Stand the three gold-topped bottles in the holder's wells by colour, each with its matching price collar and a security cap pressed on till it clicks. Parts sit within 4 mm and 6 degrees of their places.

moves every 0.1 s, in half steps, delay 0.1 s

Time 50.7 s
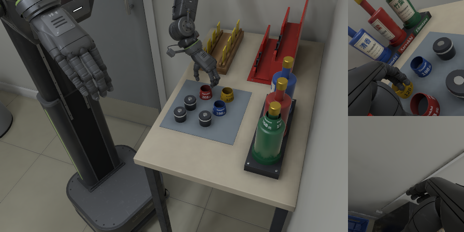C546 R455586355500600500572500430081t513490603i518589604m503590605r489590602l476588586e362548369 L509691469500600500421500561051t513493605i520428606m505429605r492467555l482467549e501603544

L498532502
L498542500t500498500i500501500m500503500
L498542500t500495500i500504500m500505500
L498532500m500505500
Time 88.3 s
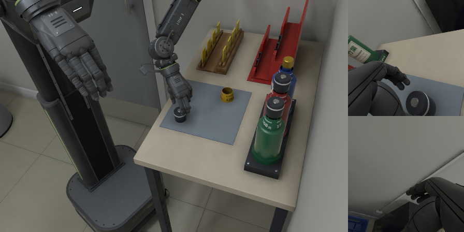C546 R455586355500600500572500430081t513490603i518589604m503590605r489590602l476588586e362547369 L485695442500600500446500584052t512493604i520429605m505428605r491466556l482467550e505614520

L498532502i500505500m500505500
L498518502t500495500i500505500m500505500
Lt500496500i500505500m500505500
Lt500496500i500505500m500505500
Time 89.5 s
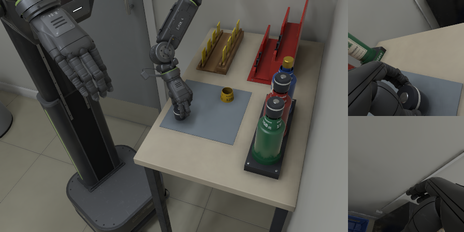C546 R455586355500600500572500430081t513490603i518589604m503590605r489590602l476588586e362548369 L486697442500600500445500584035t513485604i520438605m505437605r491466553l482467548e505616520

L555400500500490500500t503465488i498518495m500517494r500500498l500500498
L579406499500490500500t503461485i498520494m500519493r500500498
L593412499500488500500t504458482i498521493m500521492r500500498l500500498
L601418498500488500500r500499498
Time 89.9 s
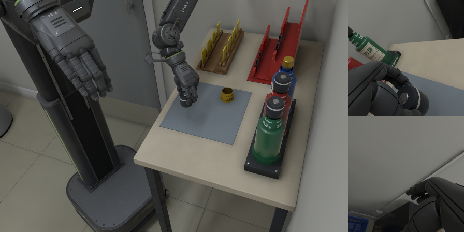C546 R455586355500600500572500430081t513490603i518589604m503590605r489590602l476588586e362548369 L494681442500600500440500580034t513485604i520439605m505437605r492466551l482467546e507606525

L603420499500488500500r500499498l500499498
L605422499500488500500t504461484i496519494m498520492r500499498
L605422499500488500500t504469490i497515497m498516495e501458510
L605422499500488498500t504467489i497516496r500499499l500499499e503456504
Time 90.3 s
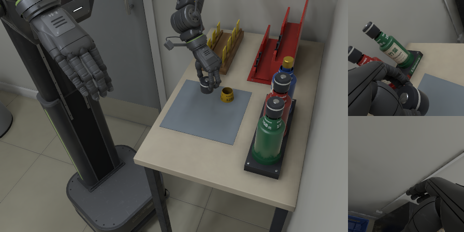C546 R455586355500600500572500430081t513490603i518589604m503590605r489590602l476588586e362548369 L512667441500600500435499576034t512485605i521439605m506437605r492465548l482466543e507597530

L605422499500488498500t504464486i498518495m500519493e502462502
L605424499500488498500t503467488i498517495m500517494r500499499
L607426499500490500500t503464486i498519494m500519493
L609428499500488500500t504460483i498521493m500520492
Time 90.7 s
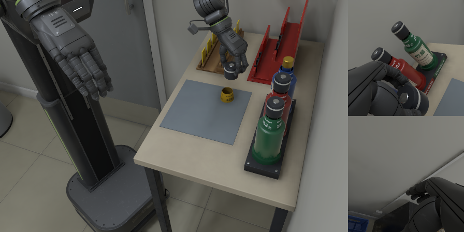C546 R455586355500600500572500430081t513490603i518589604m503590605r489590602l476588586e362547369 L530655441500600500430500571034t513485604i520438605m505437605r492464547l482465543e507591531

L609432499500488498500t504459482m500521492
L613436498500488498500
L613444500500488498500
L609462501500488498500
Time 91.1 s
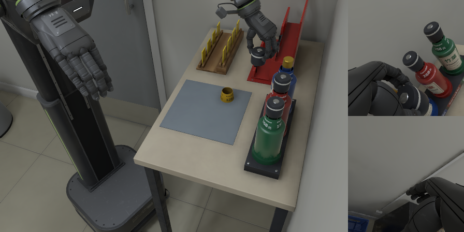C546 R455586355500600500572500430081t513490603i518589604m503590605r489590602l476588586e362547369 L552642440499600500425499566034t512485604i522439605m505437605r492464547l482465543e509587525

L597484500500488498500
L567508501
L535520501
L510520503
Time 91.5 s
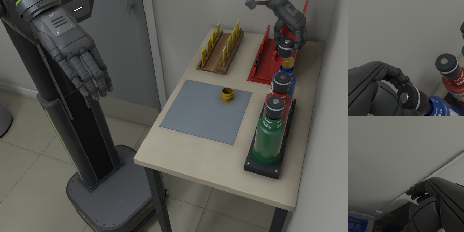C546 R455586355500600500572500430081t513490603i518589604m503590605r489590602l476588586e362547369 L567639440499600500421499561034t512484604i522439605m505437605r492464547l482465543e510587519

hold
Lt507459482i495521493
hold
hold
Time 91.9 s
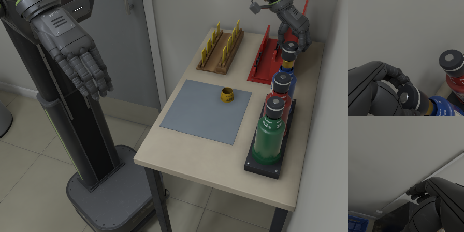C546 R455586355500600500572500430081t513490603i518589604m503590605r489590602l476588586e361547369 L568642441500600500421500561034t512484604i522439605m505437605r492464547l482465543e510588519

hold
Lt502465487i499518495m500517494
L498504500t501469490i499516496m500514495e503496493
L498512500
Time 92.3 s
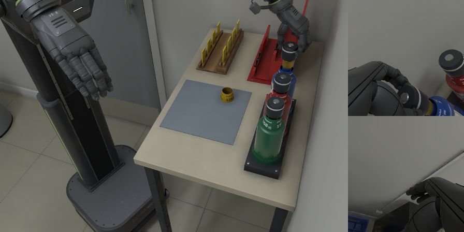C546 R455586355500600500572500430081t513490603i518589604m503590605r489590602l476588586e362547369 L568642440500600500421500561034t515485605i520439605m505438605r492464547l482465543e510588518

L498524500
L498536498
L498540500
L498540500
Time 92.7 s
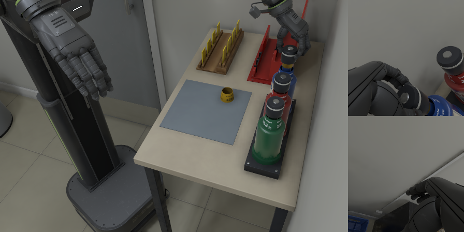C546 R455586355500600500572500430081t513490603i518589604m503590605r489590602l476588586e361547369 L569645440500600500421500561034t514485605i520438605m505438605r492464547l482465543e510589518

L498534500t500469490
L496530501
L496532503t501467489m500515495
L498538502t502463486i498518495m500518494
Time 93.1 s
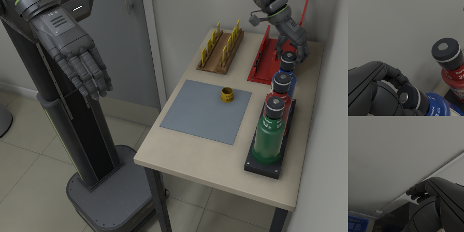C546 R455586355500600500572500430081t513490603i518589604m503590605r489590602l476588586e362547369 L569650440500600500421500561034t513485604i520439605m505437605r492464547l482465543e510591517

L500538502t504460484i498521494m500520493
L500538502t505459482i498522493m499521492
L500526502t502477494i499511497m500511497
L500504502t500499500i499499500m500500501
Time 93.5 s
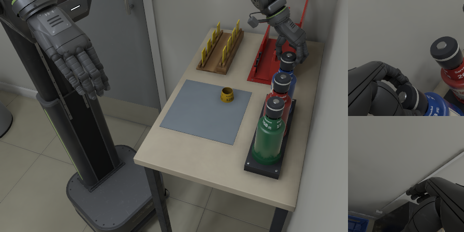C546 R454586355500600500572500430081t513490603i518589604m503590605r489590602l476588586e362547369 L568651440501600499420501561034t512485604i521439605m505437604r492464547l482465543e510592516

L500494502t500501500i499498500m501499501
L498492502t500501500i499498501m500498501
Lt500501500i500497500m500498500
Lt500501500i500497500m500497500
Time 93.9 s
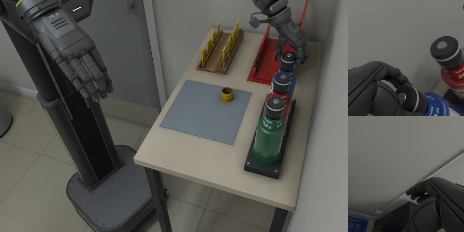C546 R455587354500600500572501430081t513490603i518589604m503590605r489590602l476588586e362547369 L569651440500600501421500561039t512488604i520437605m505436605r492464547l482465543e510592516

Lt500505500i500494500m500494500r500500502l500501503
Lt500504500m500496500r500501503
Lt500502500r500502506l501502505
Lt500499500r500500504l500500503
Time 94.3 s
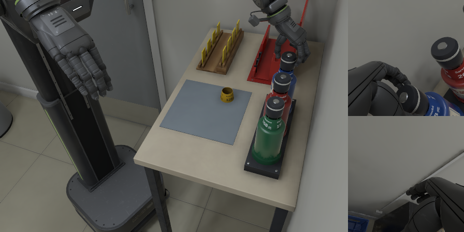C546 R455586355500600500572500430081t513490603i518589604m503590605r489590602l476588586e361547369 L569650440500600500421500561048t512492604i520432605m505431605r492465548l481466545e510591517

L498500500r500500502l500500503
L498500500r500500502
hold
Ll501500501
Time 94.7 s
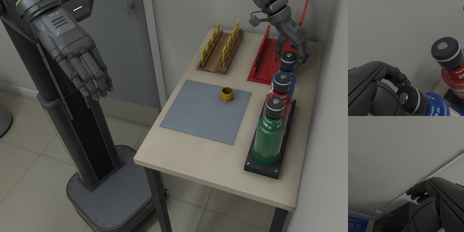C546 R455586355500600500572500430081t513490603i518589604m503590605r489590602l476588586e361547369 L569651440500600500421500561048t512491604i520431605m505430605r492466553l481466549e510592517

Lr500501502l501501501
Lr500500502
L498498500r500500501
L498496500t500502500i500498500m500498500
L496488501
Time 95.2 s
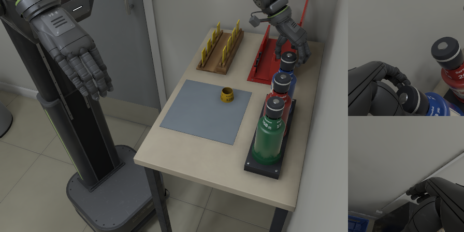C546 R455586355500600500572500430081t513490603i518589604m503590605r489590602l476588586e361547369 L569651440500600500421500561048t512491604i520431605m505430605r492466555l482467550e510592517

L496474501
L490452503e501478506
L481434509e498470516
L450438521e494472543
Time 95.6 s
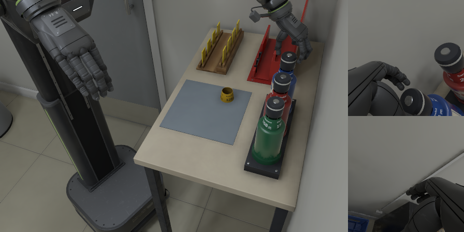C546 R455586355500600500572500430081t513490603i518589604m503590605r489590602l476588586e361547369 L568646440500600500421500561051t512493604i520429605m505429605r492466555l482467550e510590517

L420450534e489476564
L397466543
L387474546
L393482544
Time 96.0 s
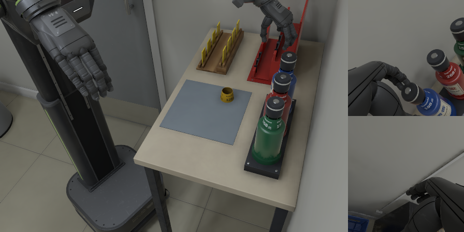C546 R455586355500600500572500430081t513490603i518589604m503590605r489590602l476588586e362548369 L553637446501600500421501561051t512493604i520429605m505429605r492466555l482467550e507585531

L404484538
L427490529
L450492519
L471496512
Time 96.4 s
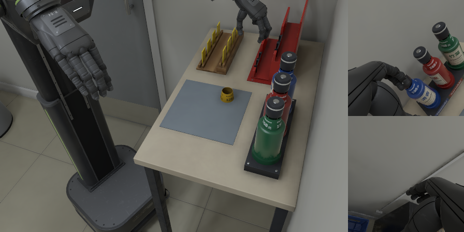C546 R455586355500600500572500430081t513490603i518589604m503590605r489590602l476588586e362548369 L541635451501600500421501561051t512493604i520429605m505429605r492466555l482467550e505586539

hold
L494498503
hold
hold
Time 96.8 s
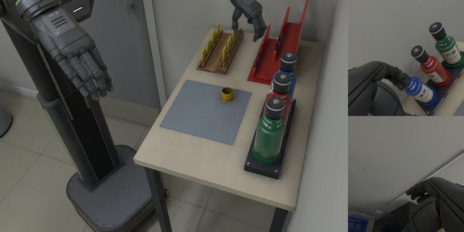C546 R455586355500600500572500430081t513490603i518589604m503590605r489590602l476588586e362548369 L539635452500600500421500561051t512493604i520429605m505429605r492466555l482467550e504586541

hold
hold
L496498501
hold
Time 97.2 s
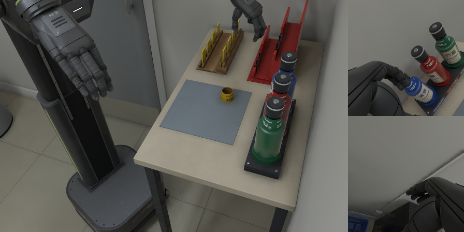C546 R455586355500600500572500430081t513490603i518589604m503590605r489590602l476588586e362548369 L539635452500600500421500561051t512493604i520429605m505429605r492466555l482467550e504586541

hold
hold
hold
hold
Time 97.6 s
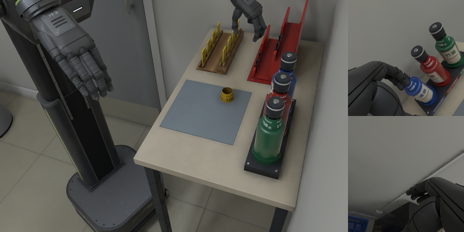C546 R455586355500600500572500430081t513490603i518589604m503590605r489590602l476588586e362548369 L539635452500600500421500561051t512493604i520429605m505429605r492466555l482467550e504586541

done
